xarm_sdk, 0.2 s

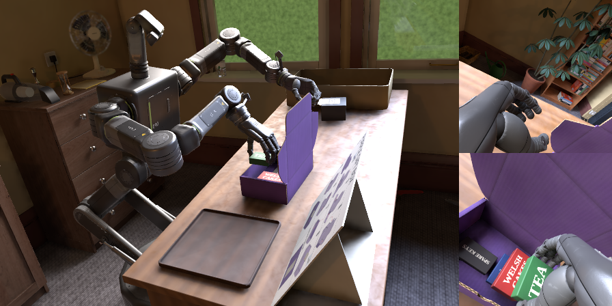R 521 -48 896, 0 0 -100, 100 -6 0, 65, tips 15 3 125, 21 83 125, 4 83 125, -12 84 122, -27 80 109. L 598 240 998, 37 -83 -41, -91 -41 2, 32, tips 15 -23 124, 21 -70 126, 4 -70 125, -12 -70 121, -27 -72 109. Base. Camera 933 -1063 1446, -42 80 -43, 90 41 -12
right.set_servo_cartesian([521.1, -48.2, 896.1, -179.7, 0.2, 86.6])
right.set_gripper_position(574)
right.move_thumb(15.2, 3.5, 124.6)
right.move_index(21.2, 83.3, 125.5)
right.move_middle(4.0, 83.3, 125.2)
right.move_ring(-12.5, 83.5, 121.7)
right.move_little(-27.3, 80.3, 109.3)
left.set_servo_cartesian([597.9, 240.1, 997.9, 177.4, -65.6, -63.4])
left.set_gripper_position(282)
left.move_thumb(14.8, -23.3, 123.9)
left.move_index(21.3, -70.3, 125.7)
left.move_middle(4.4, -70.1, 125.0)
left.move_ring(-12.3, -70.4, 121.4)
left.move_little(-27.1, -72.2, 108.9)
base.move(0.0, 0.0, 0.0)

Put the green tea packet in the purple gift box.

right.set_servo_cartesian([537.0, 8.5, 901.9, -179.8, 0.1, 85.1])
right.set_gripper_position(446)
right.move_thumb(15.1, 14.9, 125.2)
right.move_index(21.1, 76.9, 125.3)
right.move_middle(4.1, 79.1, 124.9)
right.move_ring(-12.5, 82.8, 121.8)
right.move_little(-27.2, 80.5, 109.2)
left.set_servo_cartesian([598.0, 240.3, 997.8, 177.5, -65.6, -63.5])
left.set_gripper_position(285)
left.move_thumb(15.4, -23.3, 123.8)
left.move_index(22.1, -70.0, 125.7)
left.move_middle(4.4, -70.2, 125.0)
left.move_ring(-12.3, -71.3, 122.1)
base.move(0.0, 0.1, 0.0)
